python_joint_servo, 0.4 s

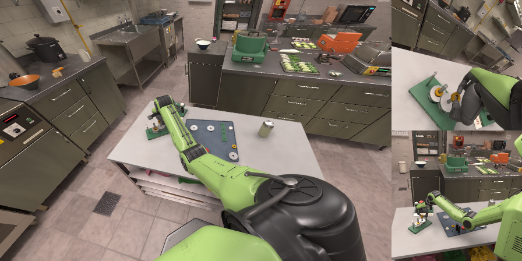R joints 45 -4 65 -73 -10, 709 -118 79, 1 -6 -100, 98 18 0, 9, tips 18 30 107, 18 62 108, 6 45 62, -10 43 56. Torso joints 578. Head -28 49. Camera 119 -37 633, 58 -31 -75, -48 -88 0
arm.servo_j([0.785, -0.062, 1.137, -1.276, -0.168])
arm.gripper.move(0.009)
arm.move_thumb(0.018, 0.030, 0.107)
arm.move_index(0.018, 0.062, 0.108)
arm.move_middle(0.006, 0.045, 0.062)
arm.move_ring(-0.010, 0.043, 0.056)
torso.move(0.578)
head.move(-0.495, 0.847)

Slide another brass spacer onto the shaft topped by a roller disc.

arm.servo_j([0.782, -0.060, 1.127, -1.264, -0.152])
arm.gripper.move(0.000)
arm.move_thumb(0.018, 0.038, 0.102)
arm.move_index(0.020, 0.053, 0.103)
